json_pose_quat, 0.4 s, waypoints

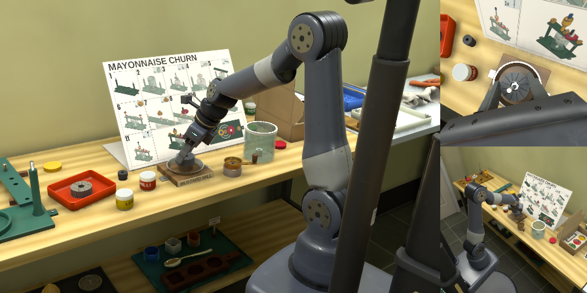R 534 13 60, 42 21 -88, 44 -90 0, 52. Camera -327 809 625, 61 -67 -42, -72 -69 5
{"arm": {"position": [0.534, 0.013, 0.060], "rotation": [0.057, -0.945, -0.219, -0.236], "gripper": 0.052}}

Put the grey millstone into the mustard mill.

{"arm": {"position": [0.530, 0.010, 0.069], "gripper": 0.073}}
